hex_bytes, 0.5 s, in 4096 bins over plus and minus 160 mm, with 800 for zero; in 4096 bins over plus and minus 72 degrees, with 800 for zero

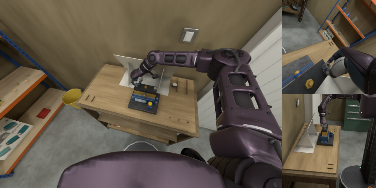R -27 457 369, 1 100 1, -100 1 -6, 5, tips 13 28 104, 13 54 105, 6 37 58, -9 34 52, -17 33 47. Base. Head 0 57. Camera 652, 0 84 54, 100 0 0

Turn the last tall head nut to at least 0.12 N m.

8188098097FF80AB5BFFF8008247F780A7DC7F68028087CA8028057E17F98097E4800800800800800
